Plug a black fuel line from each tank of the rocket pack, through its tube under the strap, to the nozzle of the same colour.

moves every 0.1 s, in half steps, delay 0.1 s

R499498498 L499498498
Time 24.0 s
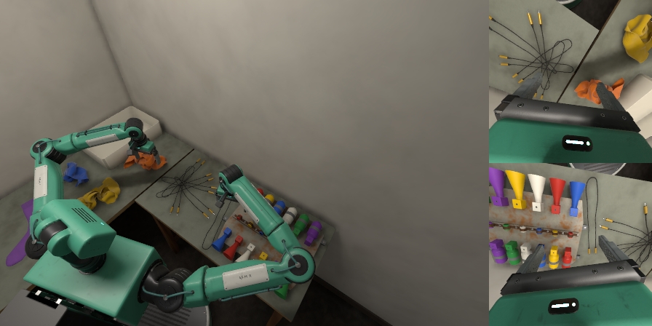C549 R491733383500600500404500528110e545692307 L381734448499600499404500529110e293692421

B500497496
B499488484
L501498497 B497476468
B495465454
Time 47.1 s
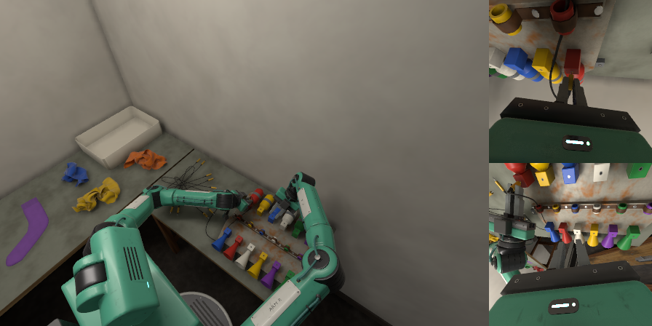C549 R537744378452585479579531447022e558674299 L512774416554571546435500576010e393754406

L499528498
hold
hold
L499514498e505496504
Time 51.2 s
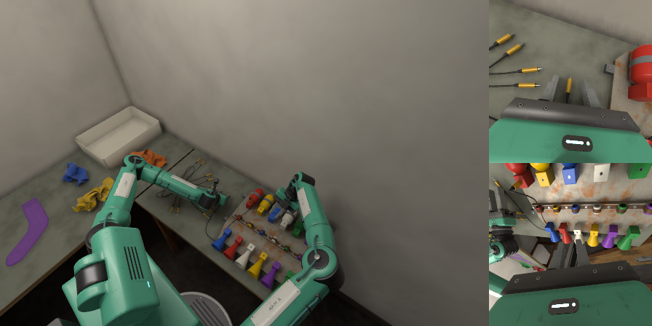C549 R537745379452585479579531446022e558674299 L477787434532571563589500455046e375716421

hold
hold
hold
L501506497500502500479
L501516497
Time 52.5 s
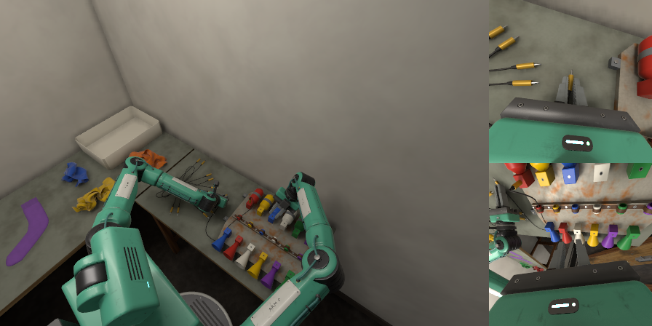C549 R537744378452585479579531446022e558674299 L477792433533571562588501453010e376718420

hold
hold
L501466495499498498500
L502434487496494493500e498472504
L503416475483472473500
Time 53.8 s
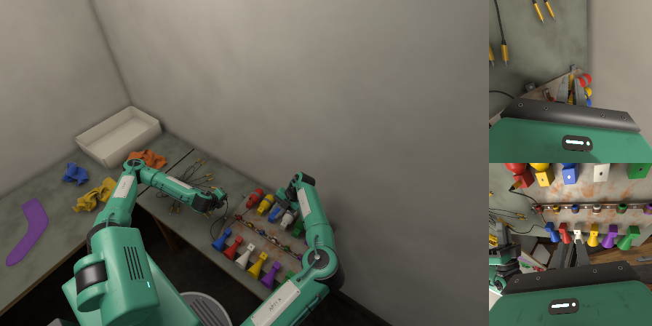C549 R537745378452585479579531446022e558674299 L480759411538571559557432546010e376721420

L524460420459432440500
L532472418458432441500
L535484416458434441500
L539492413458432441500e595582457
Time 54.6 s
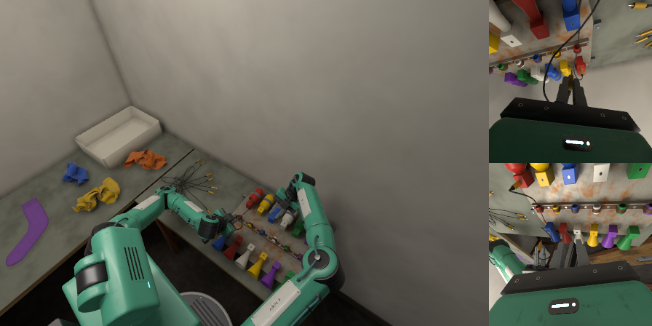C549 R537745378452585479579531447022e558674299 L495754376543572555437480575010e409752405

L519576442482474478500e505554450
L509576464492490491500e484542465
L503560482498498497500e478524483
L499534494
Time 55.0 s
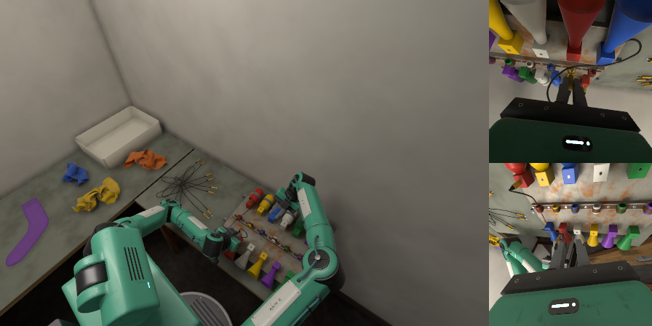C549 R537744378452585479579531447022e558674299 L499769366544571554423499564010e412764394

hold
hold
L499498498
hold
R499498498
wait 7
L496500498
L495504496497500499500
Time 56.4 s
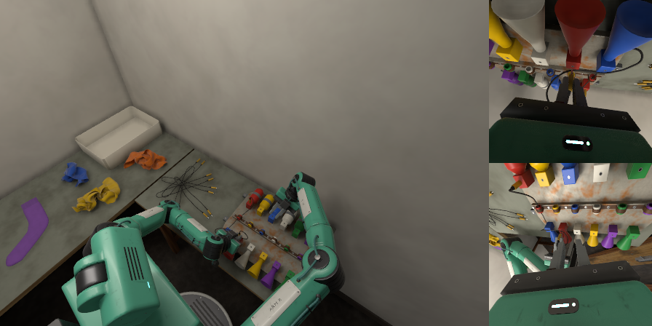C549 R537745378452585479579531447022e558674299 L499771366544571554423499564010e410766393

L495506496
L496506498500500500500
L499508498
L500512500
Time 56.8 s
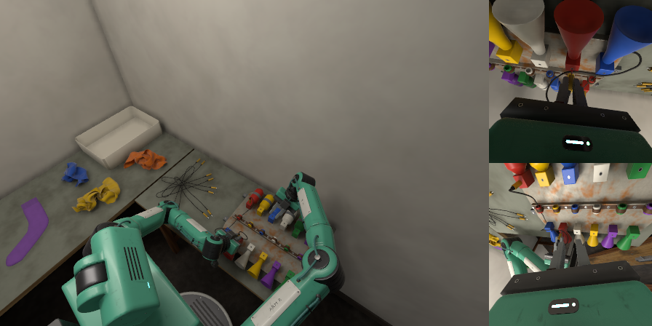C549 R537745378452585479579531447022e558674299 L498773365544572554423500564010e409766393

L499516498
L497518499
L497526499
L497528499
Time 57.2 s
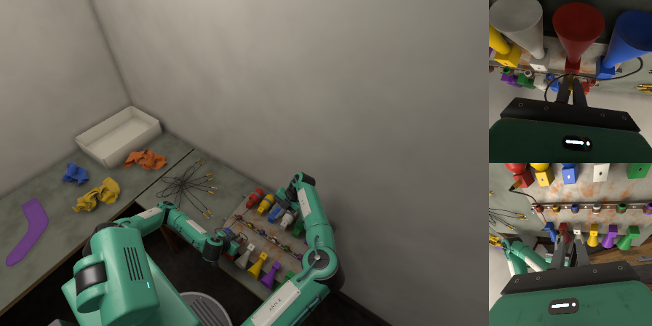C549 R537744378452585479579531447022e558674299 L498775365545571554423500564010e408767392

L497528499
hold
hold
hold
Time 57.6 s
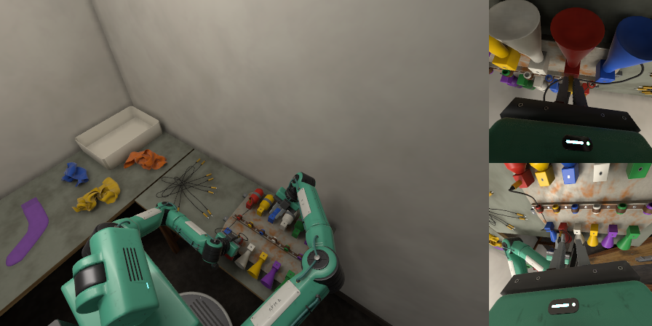C549 R537745378452585479579531447022e558674299 L498777365546570555423500564010e406768392

L497510499
L497506499
L497500499
L497496499
L497494499
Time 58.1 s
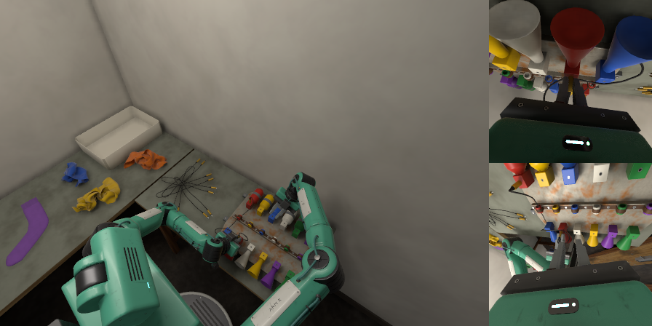C549 R537745378452585479579531447022e558674299 L498777365545571554423500564010e407768392

hold
hold
L497494499502498499514
hold
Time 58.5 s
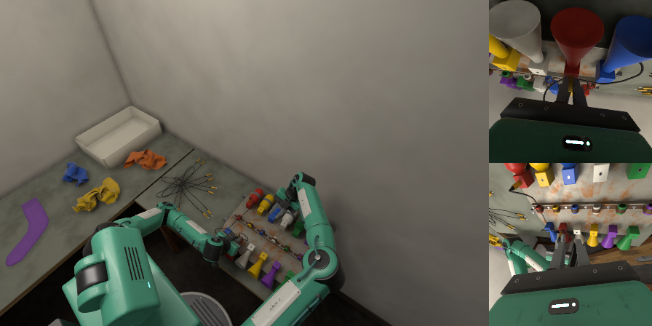C549 R537744378452585479579531447022e558674299 L498777366544572553423500564010e407768392

L496494498500500500500
hold
L494486494e509492506
L483460484
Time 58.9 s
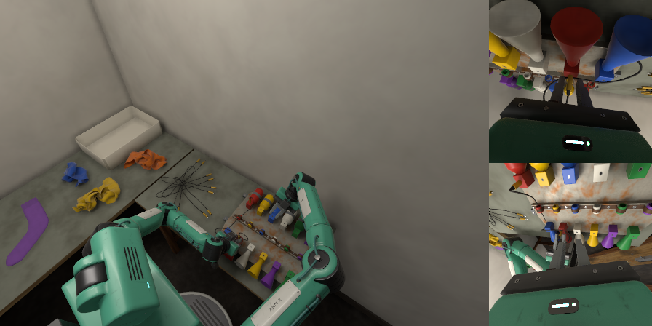C549 R537744378452585479579531447022e558674299 L498777365544572553423500564024e407768392

L479444485498498501500
L482444494494496501500e525476515
L490448503491494501500e532424558
L494450509489492502500e535390582
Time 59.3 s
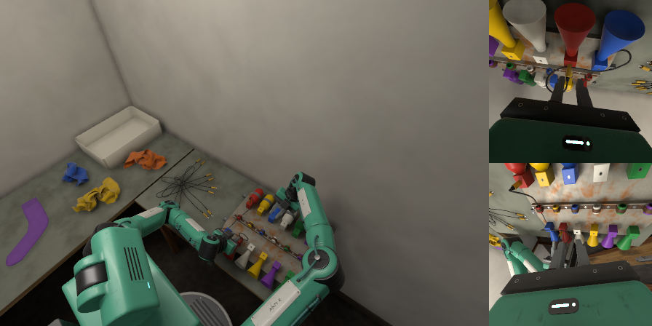C549 R537744378452585479579531447022e558674299 L495767363543573553422501563024e411765393

L493450511488492503500e527392572
L490436527480488502500e508408556
L487418548473482505500e488410554
L475428571466478506500e449406559
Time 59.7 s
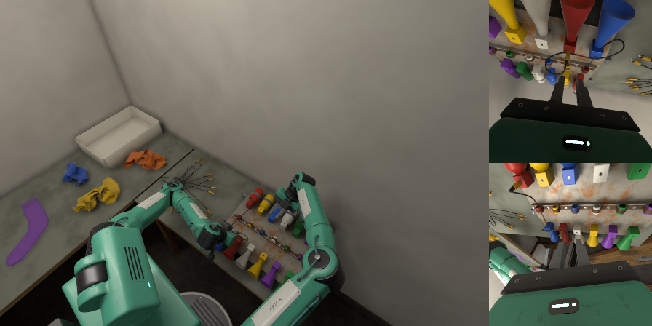C549 R537745378452585479579531447022e558674299 L493756367539579548418506557024e417744408

L459454588467478508500e408402560
L438490591468476510500e376400554
L420516581468474510500e359432534
L404534565470474511500e361474509
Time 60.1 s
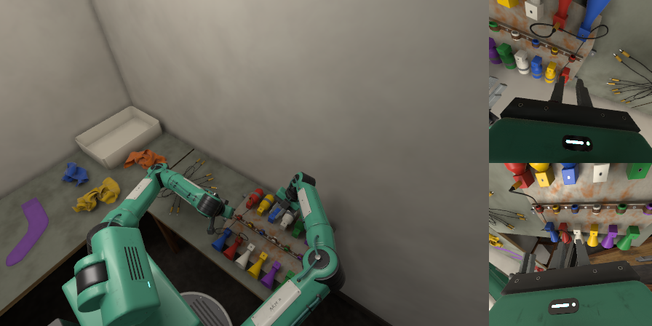C549 R537745378452585479579531446022e558674299 L485746384528590534410512541024e400723420

L394542550471474513500e368496494
L392546537473474514500e374498485
L391546536473472514500
L390546534474472516500
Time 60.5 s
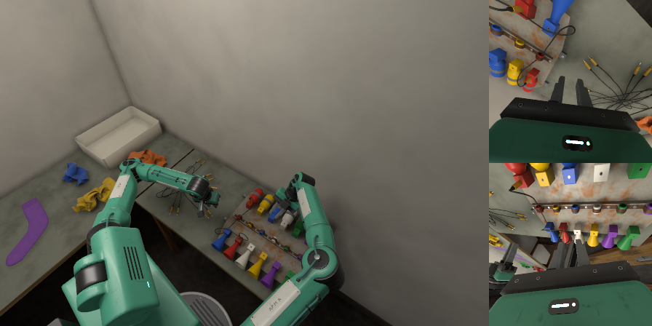C549 R537745378452585479579531446022e558674299 L464755396515597517403511519024e371719419

L390546534475474517500
L392544535480480514500
L393544536489488509500
L394546538496494505500
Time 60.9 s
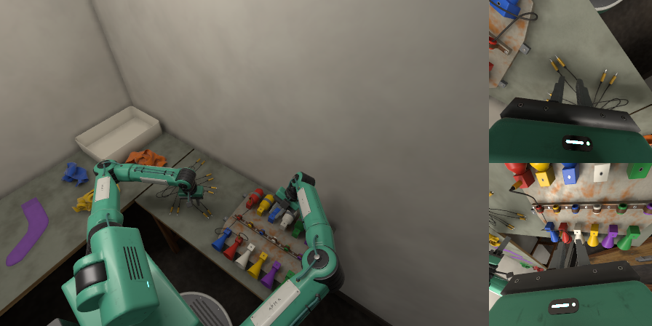C549 R537744379452585479579531446022e558674299 L440765404502600501400502500024e347715412

L399550538
L415566533
L433580524
L460576515
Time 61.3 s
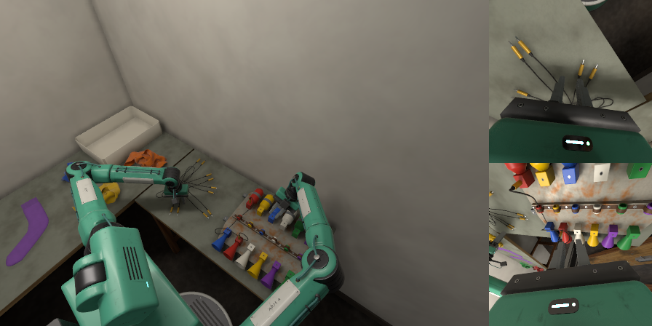C549 R537744378452585479579531446022e558674299 L419776412500600499400500497024e328706402

L483558506
L496534498
hold
hold
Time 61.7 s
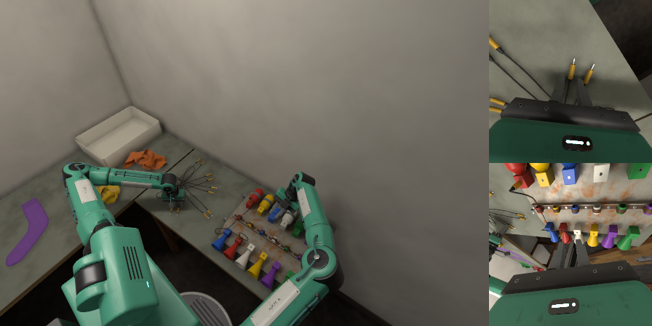C549 R537745379452585479579531446022e558674299 L414790414500600499400500497024e326706400

hold
hold
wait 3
L502498499
hold
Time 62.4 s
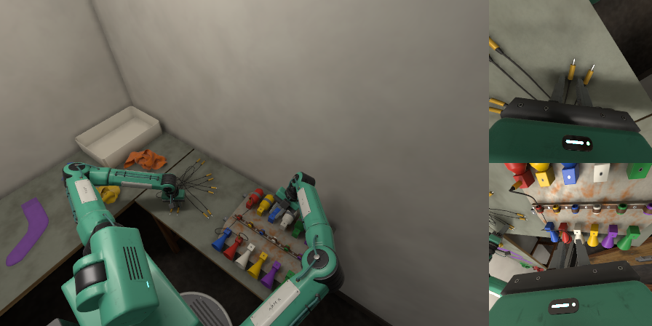C549 R537744378452585479579531446022e558674299 L414790414500600499400500497024e326706400

hold
hold
L501514497
L502528499503502501500
L502524499
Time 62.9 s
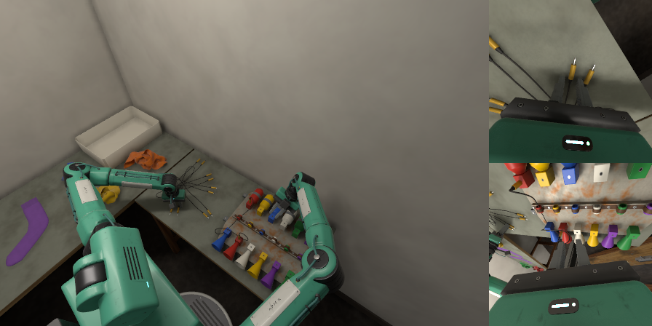C549 R537744378452585479579531446022e558674299 L414791414500600499400500497024e327707400

hold
hold
L501500497500500500476
hold
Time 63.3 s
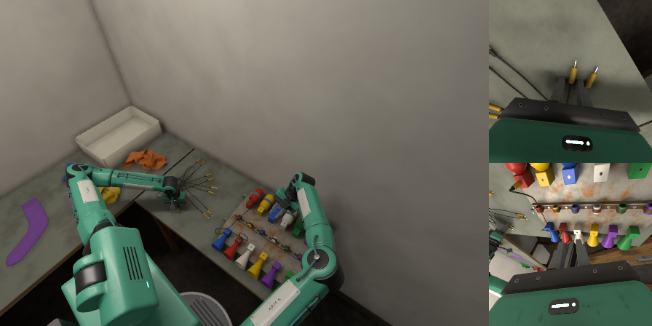C549 R537744378452585479579531446022e558674299 L414794414500600500400500498024e327708401

hold
hold
hold
L499498498
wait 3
L500466500
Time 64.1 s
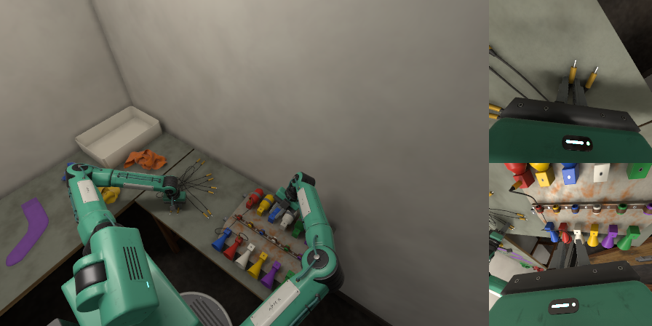C549 R537745378452585479579531446022e558674299 L414794414500600500400500498010e327708401

L501430506502506499500
L500398519511534496500
L497380534521566492500
L497374546527586491500
